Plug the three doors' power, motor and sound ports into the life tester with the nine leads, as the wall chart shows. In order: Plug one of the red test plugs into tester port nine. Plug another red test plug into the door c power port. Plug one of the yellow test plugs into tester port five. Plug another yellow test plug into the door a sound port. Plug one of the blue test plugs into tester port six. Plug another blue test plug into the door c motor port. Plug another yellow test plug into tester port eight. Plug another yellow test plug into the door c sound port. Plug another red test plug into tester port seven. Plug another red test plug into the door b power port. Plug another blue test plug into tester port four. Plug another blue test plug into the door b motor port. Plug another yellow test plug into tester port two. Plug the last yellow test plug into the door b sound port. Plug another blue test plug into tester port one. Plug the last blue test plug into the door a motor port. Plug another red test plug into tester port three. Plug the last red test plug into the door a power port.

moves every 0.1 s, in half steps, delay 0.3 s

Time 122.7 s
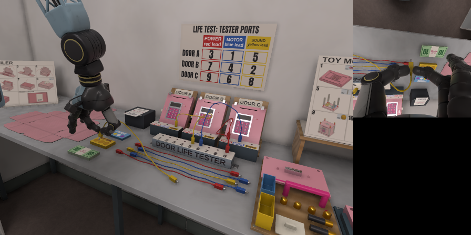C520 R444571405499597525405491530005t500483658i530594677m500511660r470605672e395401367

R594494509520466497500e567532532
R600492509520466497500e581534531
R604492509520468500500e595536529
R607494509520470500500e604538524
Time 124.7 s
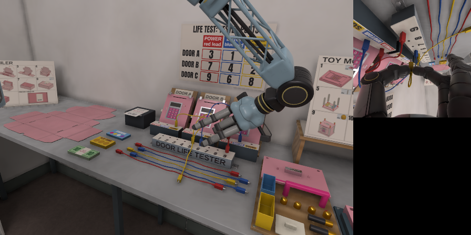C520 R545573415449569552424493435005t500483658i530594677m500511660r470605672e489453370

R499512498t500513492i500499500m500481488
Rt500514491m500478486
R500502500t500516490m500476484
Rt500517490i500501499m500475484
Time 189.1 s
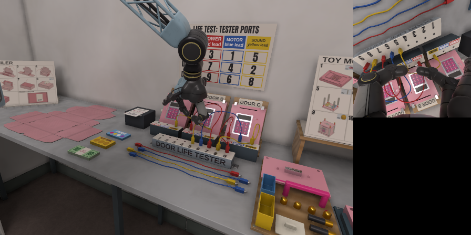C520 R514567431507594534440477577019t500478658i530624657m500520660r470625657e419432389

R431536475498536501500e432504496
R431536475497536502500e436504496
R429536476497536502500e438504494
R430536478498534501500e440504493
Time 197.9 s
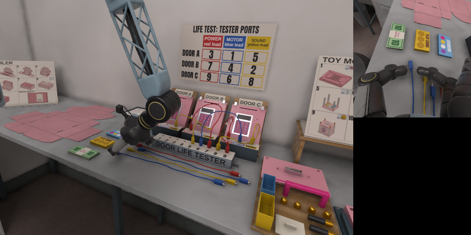C520 R452591416439571536538486591020t500477658i530625657m500521660r470625657e448436385

R483532508499492498500e486530515
R486534508499494498500e485532516
R490524507500496500500
R498514504
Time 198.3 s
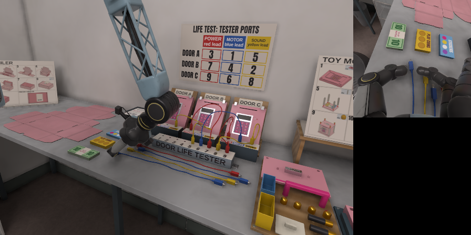C520 R450594417439571534535486593020t500477658i530625657m500521660r470625657e446439387

R503506500
hold
R499502498
hold
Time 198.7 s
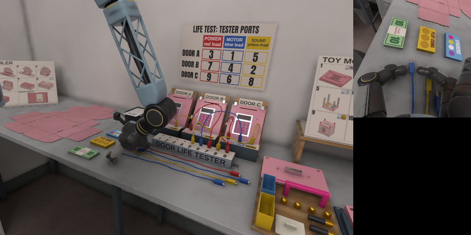C520 R449599418438571532533487594020t500477658i530625657m500521660r470625657e445443389

Rt500501501m500499500
Rt500504501m500495500
R499502498501500502500
Rt500504500m500495500
Rt500503500m500495500
Rt500503500m500495500
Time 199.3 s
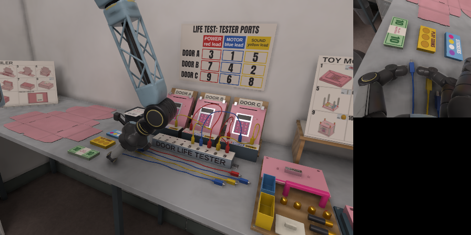C520 R449599418438571532533487594015t500480658i530625657m500518660r470625657e446443389

Rt500498500m500499500
Rt500503498i500497502m500492495r500497502
R500498500t500509494i500494505m500483489r500494505
R500486497t500514492i500493506m500478485r500493506
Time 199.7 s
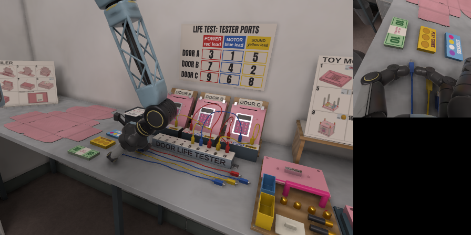C520 R448599418437571532533487594008t500483658i530625657m500514660r470625657e446443389

R499472496t500512493i500492506m500482489r500492506
R498464494t500510495i500492506m500485493r500492506
R498466494t500507497i500492506m500490496r500492506
R499480498i500492505m500491496r500492505
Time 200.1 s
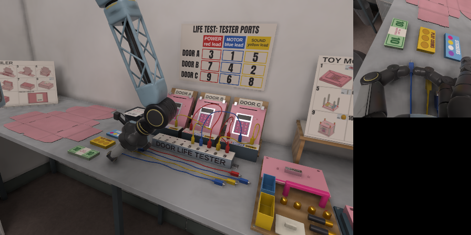C520 R448596417437571532533486593005t500483657i530617663m500512658r470617663e446440388

Ri500492505r500492505
R500500500i500492505r500492505
Ri500492505r500492505
R498498497
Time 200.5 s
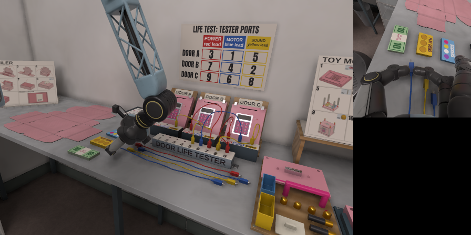C520 R448592417437571532533486593005t500483657i530607670m500512659r470607670e445436387

R492490489499496498500
R483480478498490494500
R470468460497482490500
R459460446495476484500m500489494
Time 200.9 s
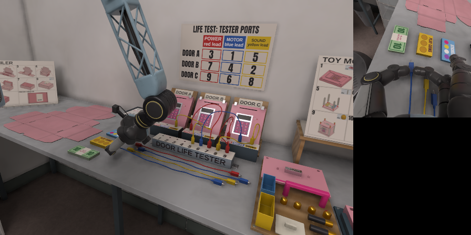C520 R447591416437571531532487594005t500483657i530599675m500512659r470599675e444435386

R451460439494470482500e420438483
R452466436494468479500t500509495m500487493e414444482
R456476438496466478500t500511494m500485491e418452482
R458484441499466478500t500512493m500483490e423458481
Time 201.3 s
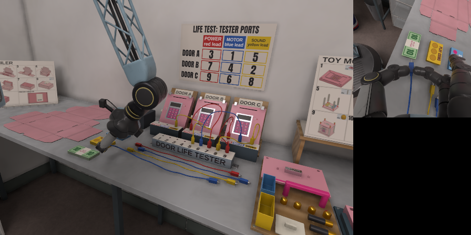C520 R440584406441578520515487598005t500483657i530599675m500512659r470599675e432424383

R462488446499466478500t500513492m500480488
R467490450499466478500t500515491m500478486
R473490455500466477500
R477492457503466478500t500516490m500477485
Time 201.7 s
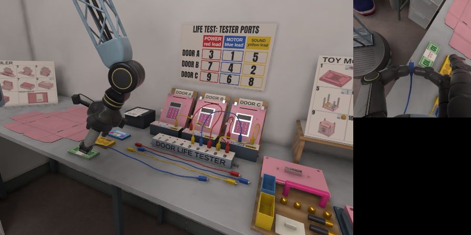C520 R431580393451587506489487599005t500483657i530599675m500512659r470599675e416414379

R481492462504468479500
R487492467507468480500
R492490473507466480500t500515491i500499500m500478487r500499500
R496490475509466478500m500477486
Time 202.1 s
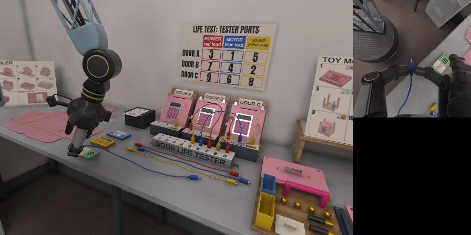C520 R427578385463593498466488593005t500484658i530599675m500512660r470599675e406409375

R501492482510468480500t500516490i500499500m500476485r500499500
R505492484511468482500i500498501r500498501
R510492487512468483500t500513492i500496501m500481489r500496501e486478475
R516490491515468484500t500511493m500484491e494480479
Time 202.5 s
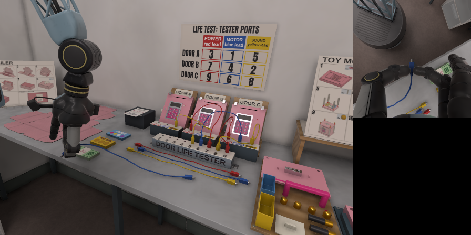C520 R426576379479598498441489580005t500484658i530598675m500512660r470598675e396401368

R522492496516468485500m500483490
R526492501516468485500m500484491
R531492504518468487500m500483490e476502495
R533492510519466488500m500484491e464512502
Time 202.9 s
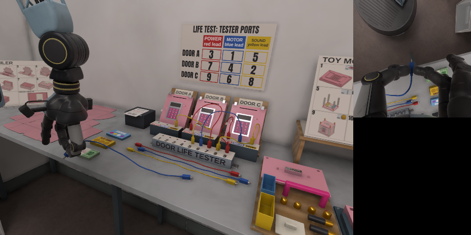C520 R429574377490599503424490564005t500484658i530594676m500512660r470594676e395398364

R538492514519466488500m500483491e470520510
R545492519520468490500t500513492m500481489e478524517
R551492524521468491500t500514491m500479487e487530522
R555494526521468491500t500516490i500501500m500476485r500501500e500534530
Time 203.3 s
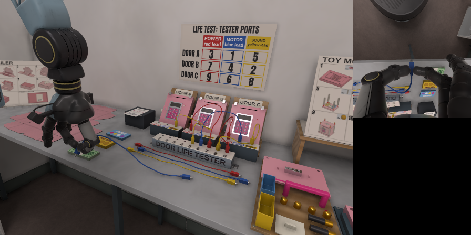C520 R435573379496599514410491542005t500484658i530594676m500512660r470594676e392397363

R559492531521468494500e518534534
R564492534522468496500e533536537
R570494540523468497500e552538539
R575492543522468499500e569536538
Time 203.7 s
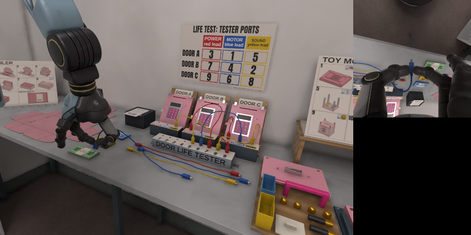C520 R448571385496596529401492515005t500484658i530595676m500512660r470595676e392405370

R579492548523468500500e581536537
R583492553524468502500e591538534
R587494555522468503500e599540528
R589494558521468504500e603540523
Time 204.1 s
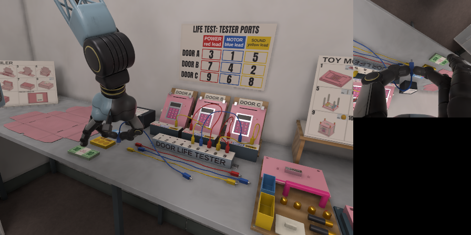C520 R464569395489590542401492489005t500484658i530595676m500512660r470595676e405412378

R590492560519470505500t500515490i500499500m500478486r500499500e602542518
R590492562519472505500e601544514
R590494562518474507500e601548511
R590494562519474508500e600554507
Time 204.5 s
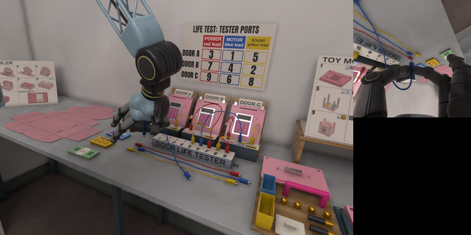C520 R482568407475583550407493465005t500484658i530594676m500512660r470594676e426421382

R591494564516476508500t500516489m500476485e598558503
R587498562516476508500i500501500r500501500e594560499
R575508556513480508500t500515490m500478486e586564498
R560526542510486507500e572566498
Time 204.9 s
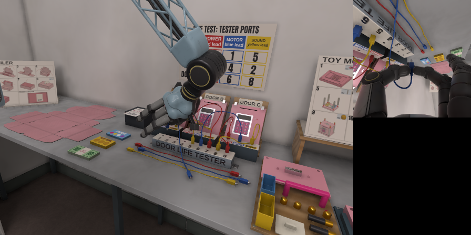C520 R501567421460575553416493446005t500484658i530594676m500512660r470594676e447432384

R536546528508492504500t500516489m500476485
R517562512
R505556506t500516490m500475483
R501538502502502499500
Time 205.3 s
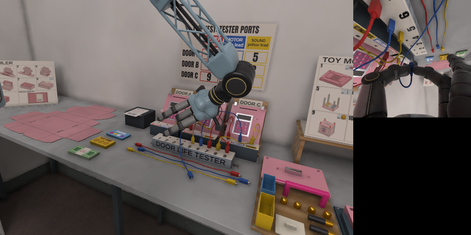C520 R514572430449569552424493435005t500484658i530595676m500512660r470595676e463446384

R499520498
hold
hold
hold
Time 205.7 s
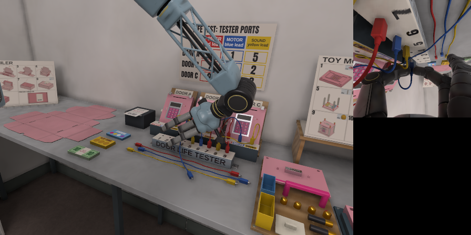C520 R515580431449568553424494435005t500484658i530595676m500512660r470595676e466453384

R499510498507502502500
R498520497512502503500
R499526496512502503500
R500524497508500501500
R503520498
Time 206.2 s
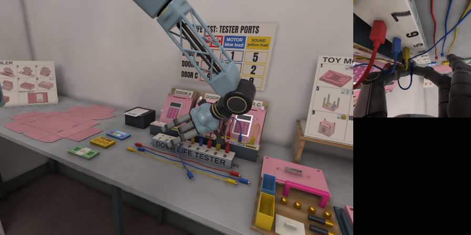C520 R514582431449566555424495436005t500484658i530595676m500512660r470595676e468454384

R502516496
R500510497501502502500
hold
hold
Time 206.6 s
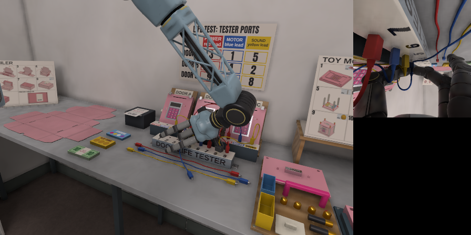C520 R514586431449563558424498435005t500484658i530595676m500512660r470595676e470457383

R500510497
R500514497
hold
hold
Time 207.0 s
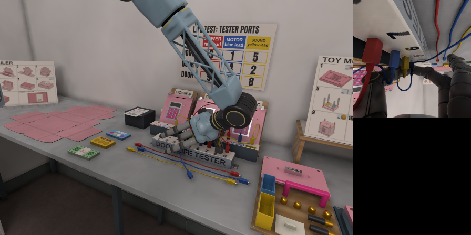C520 R514586430449563559424498436005t500484658i530595676m500512660r470595676e471458383

hold
hold
R500512497498498501500
R502514499498490501500
